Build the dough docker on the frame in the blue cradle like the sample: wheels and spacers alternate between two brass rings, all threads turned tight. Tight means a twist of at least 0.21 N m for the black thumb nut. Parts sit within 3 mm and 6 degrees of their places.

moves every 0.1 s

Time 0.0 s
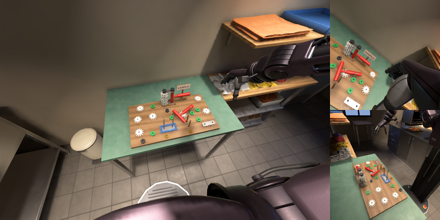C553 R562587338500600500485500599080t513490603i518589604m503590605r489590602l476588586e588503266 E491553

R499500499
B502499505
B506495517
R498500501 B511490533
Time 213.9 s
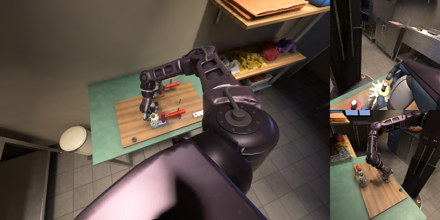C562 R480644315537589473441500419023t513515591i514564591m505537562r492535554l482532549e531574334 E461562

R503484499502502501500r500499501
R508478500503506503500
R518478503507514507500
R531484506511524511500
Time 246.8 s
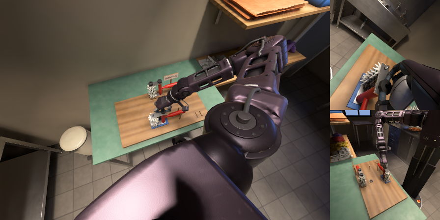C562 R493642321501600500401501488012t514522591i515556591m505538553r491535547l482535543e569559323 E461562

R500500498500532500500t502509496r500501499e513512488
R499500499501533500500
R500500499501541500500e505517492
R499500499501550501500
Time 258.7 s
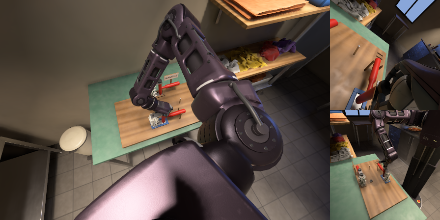C562 R494642320500600500600500506016t514519591i514559592m505537562r492534556l482533550e507548336 E461562

Rt500499500i501495500
R500500499t500500499i500498499
R500500499501504500500t500504498i501495497m500500498r500500498l500500498
R500500499501524500500t500509497i501492496m500500497
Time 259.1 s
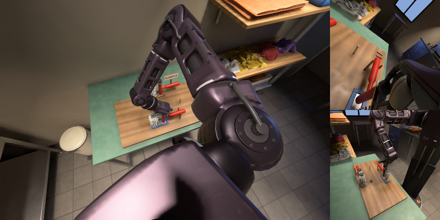C562 R494642320500600500600500504014t514519590i515556591m505537562r492534555l482533550e507548336 E461562

R499500499500547500500r500500497l501500498
R499500499500560500500t501510497i501490496m500500497l501500498e533509505
R499500499500565500500r499500498
R499500498500564500500m500500497r499500498l500500498
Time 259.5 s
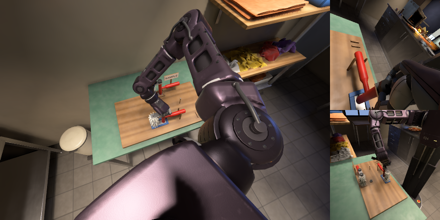C562 R494643320500600500578500438012t513521590i514556591m506537558r492534552l483533547e518552338 E461562

R499500498500565501500r500500498l500500498e557517498
R499500499500565501500e565520493
R500500500500564501500t501509497m500500498r500500498l500500498
R500500500500564500500
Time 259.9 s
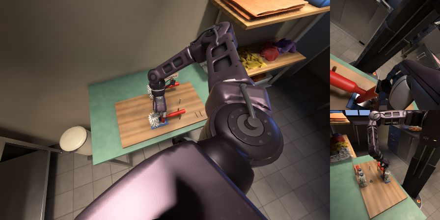C562 R493643320500600500502500400012t514522590i514556591m506537555r492534550l482533545e540558336 E461562

R500499499500564500500
R500500499501564500500m500501498r500501498l500501499
R500500499501563501500e547500478
R500500499500552501500
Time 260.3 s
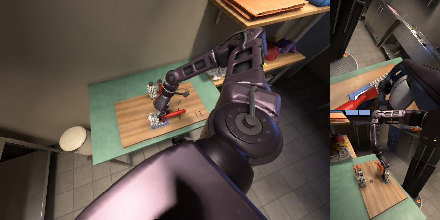C562 R493643320501600501432501426012t514522590i514556591m506537553r492535548l482534544e560558329 E461562

R500500499500540501500
R500500499500533501500e519500488
R499500498501531501500e518506487
R499500498501531501500
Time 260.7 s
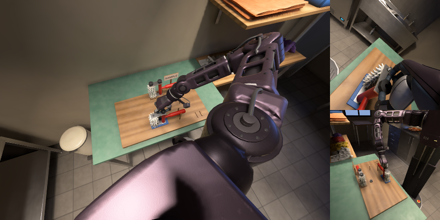C562 R494643321501600500402501478012t514522590i514556591m506538553r492535548l482534543e568559324 E461562

R499500498500531500500e516511487
R500500498500531500500
R500500499501532500500e511513489
R499500499501538500500
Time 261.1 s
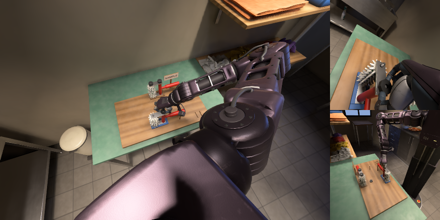C562 R494642321501600500402501520012t514522590i514556591m506538553r492535548l482534543e573563319 E461562

R499500499501547501500
R499500499501543501500
R499500499501525501500
hold
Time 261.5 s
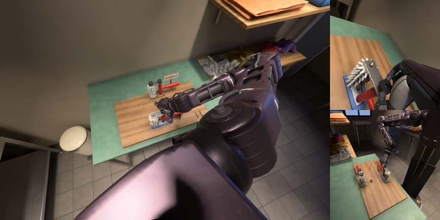C562 R494642321500600500425500566012t514522590i514556591m506538553r492535548l482534543e571569319 E461562

R499500499501501500500
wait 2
Rt501507497i501492497r500501499l500501500
Rt500502499i500497499r500501500
Rt500499500i500501500r500499500l500499500
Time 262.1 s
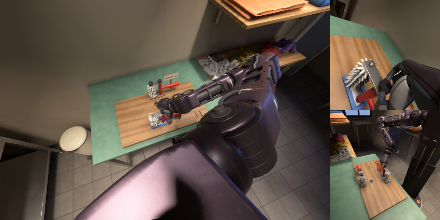C562 R494642321500600501425500566013t514522590i514557592m506538553r492536547l482535543e571569319 E461562

Rt500496501i500503500r500499500l500499500
Rt499494501i499504500
hold
Rt500498499m500500501r500500501l500500501
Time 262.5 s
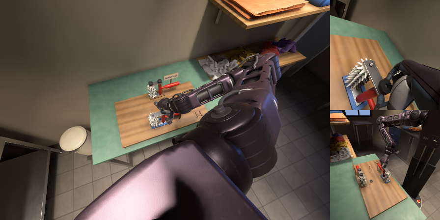C562 R494643321500600501425500566021t513516591i514561592m506538553r492535547l481534543e571569319 E461562

Rt500500499i500501500m500499505r500498502l501499503
R499499499500499500500m500500505r500499504
R499496499500493500500i500501500m500500505l501499505
R499493500500485500500m500500505r500500502
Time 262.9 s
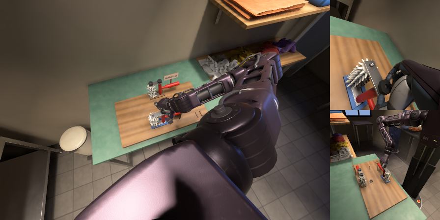C562 R494642320500600500421500562021t513516590i514562592m506537559r492533551l482532548e571569319 E461562

R499493500500473500500r500501504
R499494499499463499500
R499495499499458500500m500500501l500500501
R498496499500461501500e498485505
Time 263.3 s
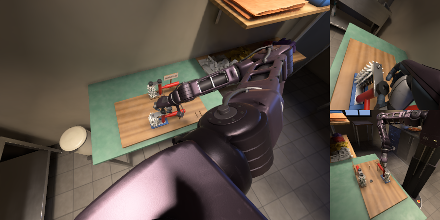C562 R494640320501600500402501518021t513516590i514562592m506537562r492534555l482532550e574563318 E461562

R499498500500465501500
R498499500500467500500
R499500499500465499500
R499500499500462500500
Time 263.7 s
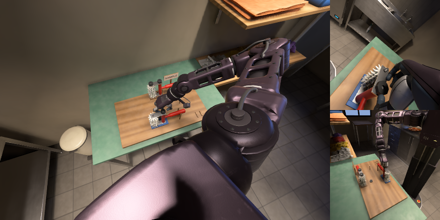C562 R494640321501600501404501472021t513516590i514562592m506537562r492534555l482532550e571560321 E461562

R498499498500459500500
R498499497499454500500
R498499498499446500500
R498499498499440500500
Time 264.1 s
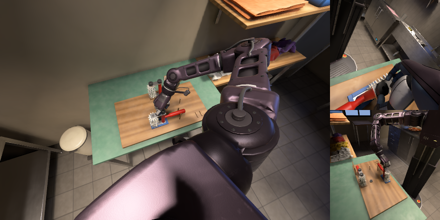C562 R493639320500600500441500420021t513516590i514562592m506537562r492534555l482532550e562563326 E461562

R498499498500437500500e456507520
R499500498500438500500e452502519
R500500498500437499500e448491519
R500500498500436499500e441480518
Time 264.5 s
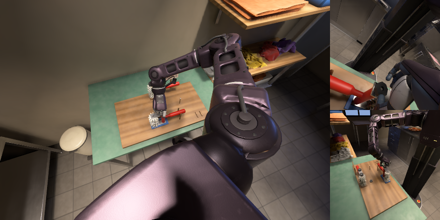C562 R493639319499600500520500402021t513516590i514562592m506537562r492534555l482532550e545564334 E461562

R501500499501436499500e435468515
R501500500501436499500e438467509
R502502500501437499500e447476503
R502505499501436499500e449482499
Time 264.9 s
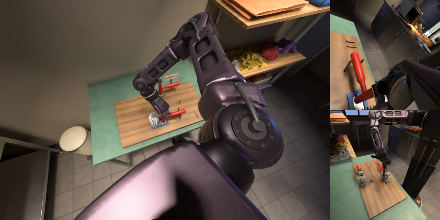C562 R494640320500600500587500451021t513516590i514562592m506537562r492534555l482532550e522553338 E461562

R502507500501436499500e453487495
R500506500501448500500e466491495
R500503499500470500500
hold
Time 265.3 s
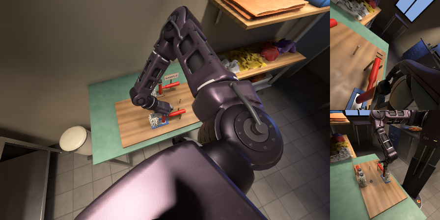C562 R494642320500600500600500507021t513516590i514562592m506537562r492534555l482532550e509549337 E461562

hold
hold
R499501498501501500500t501505500i501495500
R498501498501502500500
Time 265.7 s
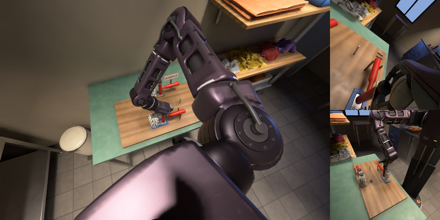C562 R494642320500600500600500507017t514518590i514560592m506537562r492534555l482532550e508549336 E461562

R499501499i501495500
Rt499498500i500495500
Rt500499500i500498499
R500500499500504500500t500504498i500495497m500500498r500500499l500501499
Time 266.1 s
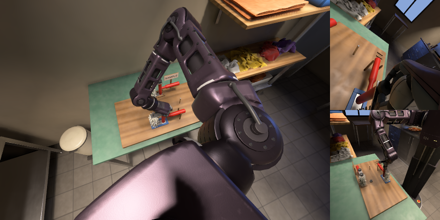C562 R494643320500600500600500505015t514519590i514556591m506537562r492534555l482532550e508550337 E461562

R499500499500524500500t501510497i501493496m500500497r500500498l501500498
R498500498500547500500i501492497l501500498
R499500499500561500500t502510497i502490496m500500497r500500498l501500498e531507504
R499500499500564501500r500500498l500500498
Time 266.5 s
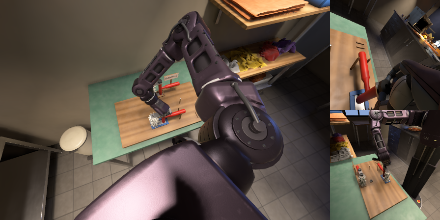C562 R494643320500600500590500456012t514521590i515556591m506537559r492534553l483533548e516552337 E461562

R499500499500565501500m500500497r500500498l500500498
R499500498500564501500t501509497r500500498l500500498e554514498
R499500499500564500500e559516494
R500500499500564500500m500500498r499500498l500500498e561516489
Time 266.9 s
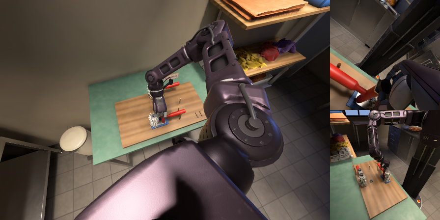C562 R493643320500600501513501401012t514522590i515556591m506537556r492534550l482533545e534557337 E461562

R500500499500564500500
R500500499500564501500m500500498r500501498l500501499
R500500499500565501500
R500500499501563501500
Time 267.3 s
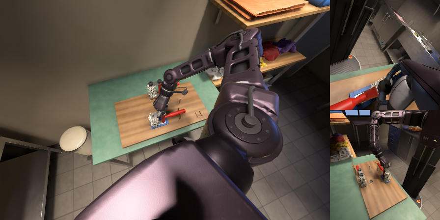C562 R493643320501600500433501426012t514522590i515556591m506537554r492535548l482534544e555559331 E461562

R500500499501552501500
R500500499500540501500m500501499r499501499l500501499
R500500499500532501500e517501489
R499500498500530501500
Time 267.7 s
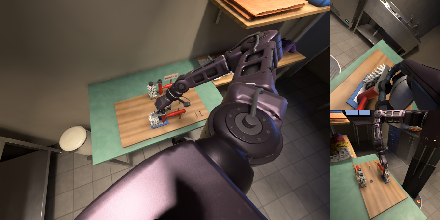C562 R494643321501600500404501472012t514522590i515556591m506538553r491536547l482535543e566557325 E461562

R499500497500530501500e518510486
R499500497500531500500
R500500498500532500500
R499500499501532500500e511513489
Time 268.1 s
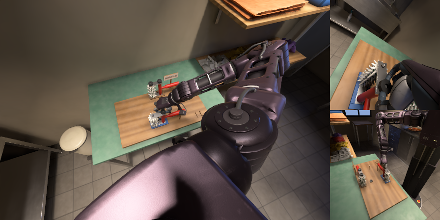C562 R494643320501600500401501513012t514522590i515556591m506538553r491536547l482535543e571561321 E461562

R499501499500538500500
R499500499500547500500
R499500500501545501500
R499500500501527501500
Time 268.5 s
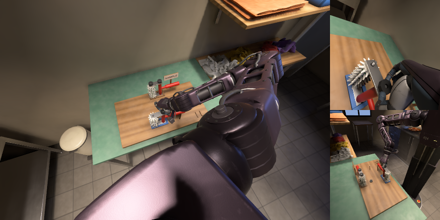C562 R494643321500600500422500563012t514522590i515556591m506538553r491536547l482535543e571568319 E461562

R499500499501511501500
hold
hold
Rt502507497i501492497
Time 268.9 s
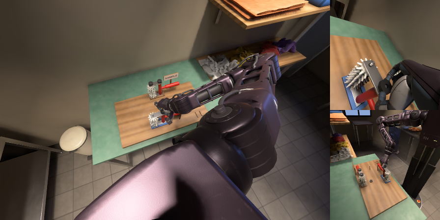C562 R494643321499600501425499567012t514522590i515556591m506538553r491536547l482535543e571569319 E461562

Rt501503499i500497499
Rt500499500i500501500
Rt499497500i500502500
R499500499500500499500t499495500i500504500
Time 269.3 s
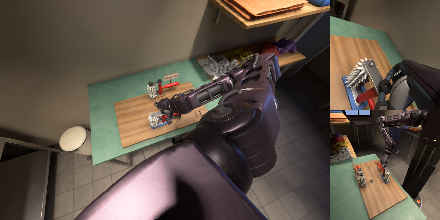C562 R494643320499600501425499567016t513520590i515559592m506538553r491536547l482535543e571569319 E461562

hold
Rm500500501r500500501l500500501
Ri499501500m500499504l500500502
R499499500500499500500i499501500m500498506r500498505l500499502
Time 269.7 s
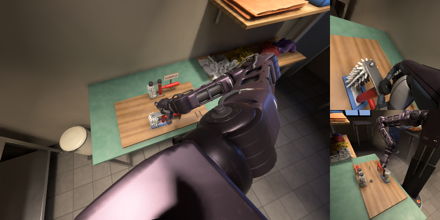C562 R494643320500600501425500566020t513517590i514561592m506537555r491536549l481535544e571570319 E461562

R499497500500494500500t501500500m500499506r500499504l501498504
R499494500500486500500m500500505l500499503
R499493499500474500500r500500502l500500503
R499494499500463499500m500500502l500500502
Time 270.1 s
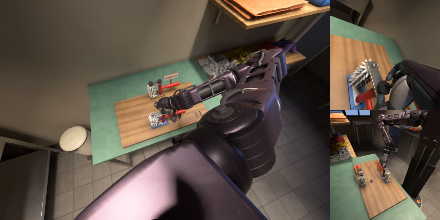C562 R494641320500600500415500552020t514517590i514562592m506537561r491534552l481533548e573566319 E461562

R499494499500458500500r500500502
R499496499499461500500e498484505
R498497500499464501500r500500502l501500501
R498499501500467500500
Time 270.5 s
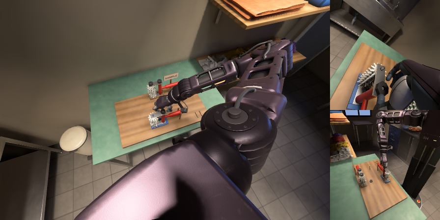C562 R494640320500600500400500496020t514517590i514562592m506536562r491534555l482533550e572560320 E461562

R499500500500466500500
R499500498500463500500
R498499498500460500500
R498499497500456500500
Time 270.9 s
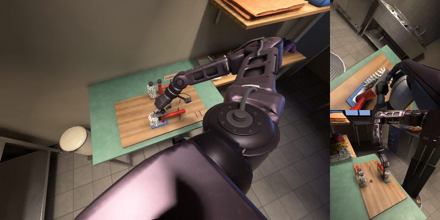C562 R493640321501600501414501449020t514517590i514562592m506536562r491534555l482533550e568560324 E461562

R498499498499449500500e469506518
R498500498499442500500
R498499499500439500500
R499500498500437499500
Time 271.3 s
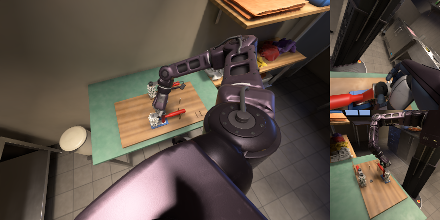C562 R493639320499600500474500403020t514517590i514562592m506536562r491534555l482533550e555563330 E461562

R500500498500436499500e448497518
R500500498500437499500e441481518
R500499499501437499500e438471515
R501500500502437499500e442472509
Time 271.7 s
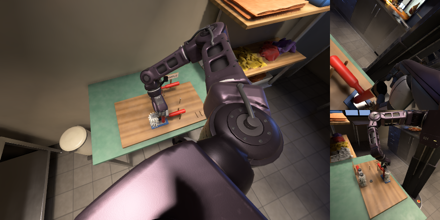C562 R493639319499600500555500417020t514517590i514562592m506536562r491534555l482533550e533558337 E461562

R502502500501436499500e443478503
R502504500501437499500e449482499
R501507499501436499500e451485496
R501507499501444500500e460487494
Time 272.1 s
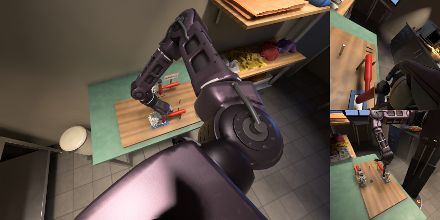C562 R494641320500600500597500477020t514517590i514562592m506536562r491534555l482533550e513551337 E461562

R500504499500466500500e475493495
R500501499500487500500
hold
hold
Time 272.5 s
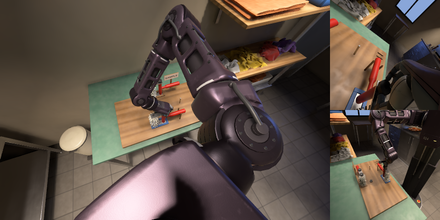C562 R494642320500600500600500507020t514517590i514562592m506536562r491534555l482533550e507548336 E461562

R500500499t500502500i500498500
R500501499501502500500t501505500i501495500
hold
R500501499500501500500i500495500
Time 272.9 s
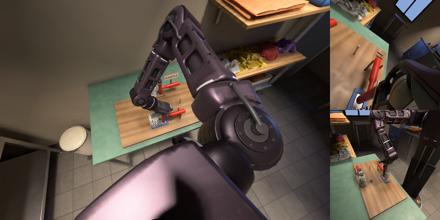C562 R494642320500600501600500505014t514520591i514558592m506536562r491534555l482533550e507549336 E461562

Rt499498500i500497500
R500500498500504500500t500502499i501497499r500500499
R500500498500524500500t500507498i501494497m500500498r500500497l500500498
R499500498500547500500t501510497i501492496m500500497
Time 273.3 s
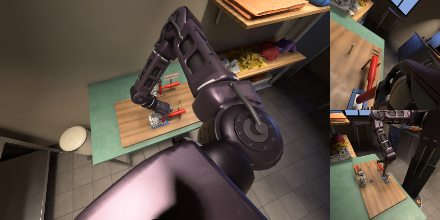C562 R494642320500600501599500486013t514520590i515556591m506536561r491534554l482533549e509549337 E461562

R499500499500560500500t501507498i501493497l501500498e533507505
R499500499500564500500t502509498i502491497m500500497r500500498l501500498
R499500499500564500500t502510497i502490496r500500498
R499500499500564501500m500500497r500500498l500500498e556516498
